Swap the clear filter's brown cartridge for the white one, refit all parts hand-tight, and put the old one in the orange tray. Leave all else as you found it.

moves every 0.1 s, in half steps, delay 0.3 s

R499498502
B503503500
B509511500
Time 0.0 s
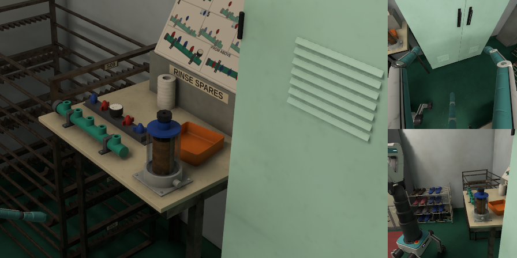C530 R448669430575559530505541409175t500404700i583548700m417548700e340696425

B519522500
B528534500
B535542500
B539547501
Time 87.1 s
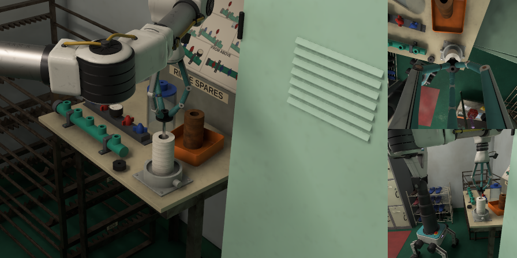C530 R492686592500600500546500411014t500488699i512507699m488507699e467618507

R496550503
R496536503
R496524503e499506497
R497516501
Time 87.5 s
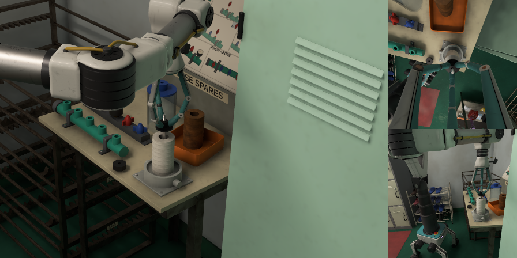C530 R492694592500600500546500411014t500488699i511507699m487507699e467621507

R497508501
R497506501
hold
hold
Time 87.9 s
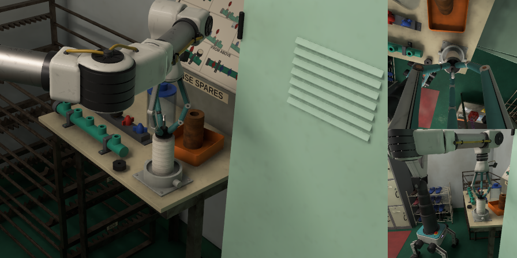C530 R492698592500600500546500411014t500488699i511507699m487507699e467623507

hold
R501502503t499508497i489494496m516492493
R500502504
R499500506
R496500505
R494500504
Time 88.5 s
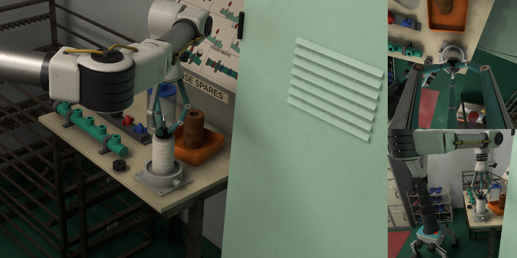C530 R492698592500600500546500411014t500488699i511507698m487507699e467623507

R493500501
R492500498
R495500496
R498500495
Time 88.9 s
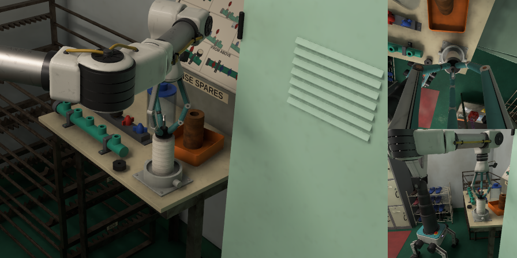C530 R492698592500600500546500411014t500489698i511508699m487508699e467623508

R502500496
R503500499t499507498m516491494
R504500502
R500500504
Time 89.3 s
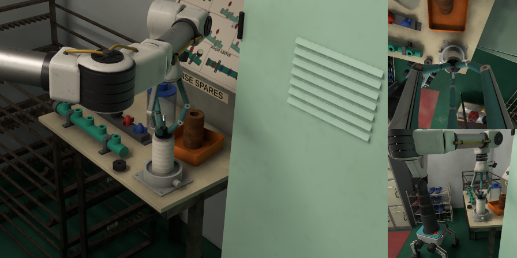C530 R492698592500600500546500411014t500489698i512507699m488508698e467623507

R497502505
hold
R496502503
hold
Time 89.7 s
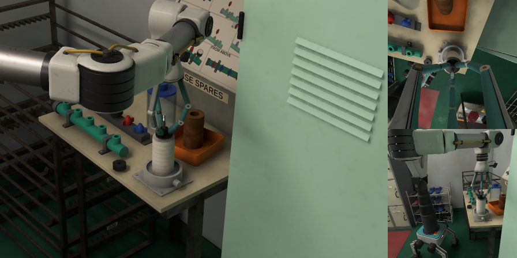C530 R492698592500600500546500411014t500488698i511507699m487507698e467623507

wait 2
R501500503
R500500504
R499500506
R495500506
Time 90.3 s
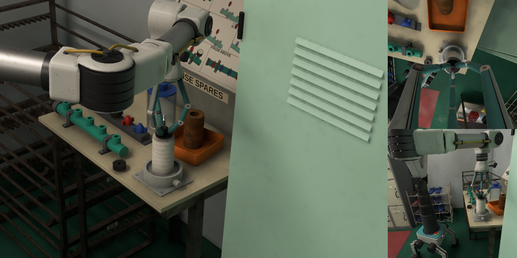C530 R492698592500600500546500411014t500488698i511507699m487508698e467623507

R491500505
R490500502
R492500498
R495500496
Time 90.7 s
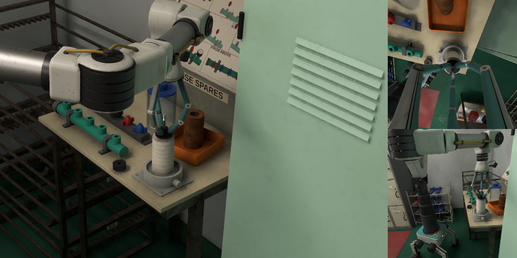C530 R492698592500600500546500411014t500489698i511508699m487508699e467623508

R498500495
R503500495
R505500498
R505500503
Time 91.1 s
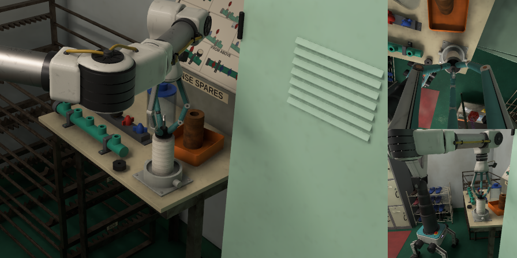C530 R492698592500600500546500411014t500489698i512507699m488509699e467623507

R502500505t499508497i487496496m515491494
R499500506
R496500505
hold
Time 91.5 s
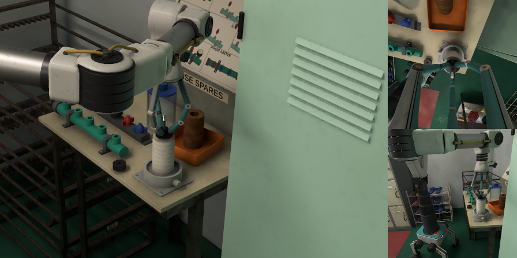C530 R492698592500600500546500411014t500488699i512506699m488507699e467623507

hold
R497500501
hold
hold
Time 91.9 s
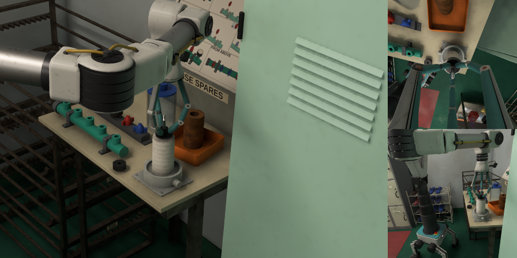C530 R492698592500600500546500411014t500488698i511508699m487508699e467623507

hold
R501500503
R500500504
R498500508
R494500508
R490500507
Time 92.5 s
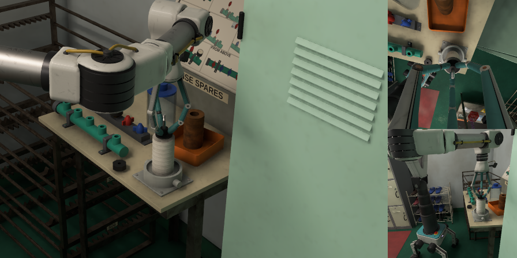C530 R492698592500600500546500411014t500488698i511508699m487507699e467623507

R488500501t499506499i489492496m517491494
R490500498
R494500493
R499500493
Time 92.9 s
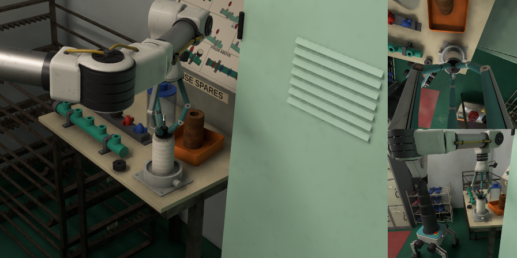C530 R492698593500600500546500411014t500490698i511509699m487509699e467623508

R503500495
R505500498t499508498i486495496
R505500503
R503500508
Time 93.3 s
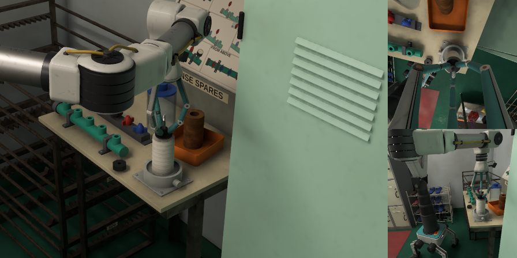C530 R492698592500600500546500411014t500488699i513507699m489508699e467623507

R498502508
R496502505
hold
R496500500
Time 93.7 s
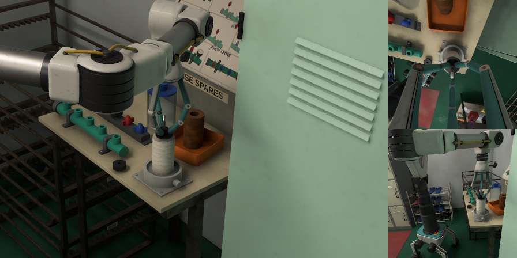C530 R493698592500600500546500411014t500488699i511507699m487507699e467623507

hold
R497500501
hold
hold
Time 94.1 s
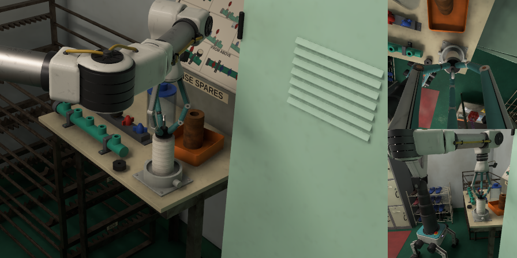C530 R492698592500600500546500411014t500488699i511508699m487507699e467623507

R497494501
R497490501
R497488501
R496490498
R496492498
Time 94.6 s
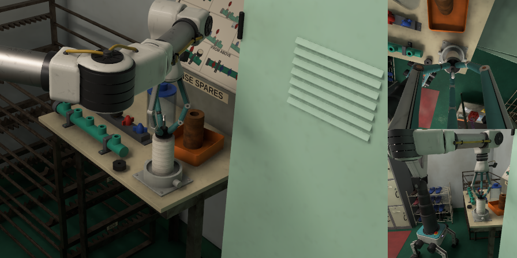C530 R492698592500600500546500411014t500488699i511507699m487507699e467623507

hold
hold
Rt499508497i488494495
hold
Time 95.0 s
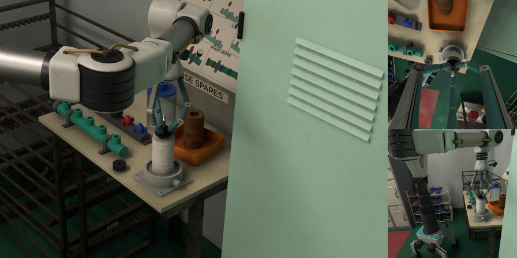C530 R492696592500600500546500411014t500488699i511507699m487507699e467623507

hold
R496500503
R496502503
R496506503
R497508501
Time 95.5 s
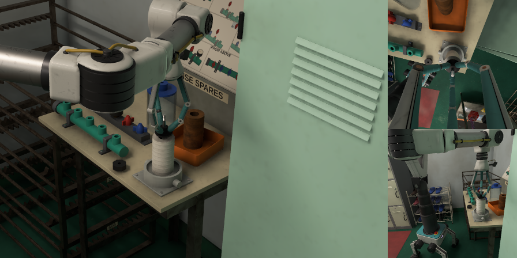C530 R492696592500600500546500411014t500488699i512507699m488508699e467623507

R497510501
R497512501
hold
R496504500
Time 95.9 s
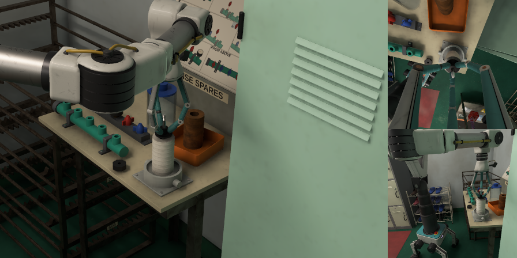C530 R492697592500600500546500411014t500488699i512507699m488508699e467623507

hold
hold
hold
R497498501t499505498i492496497m510494496
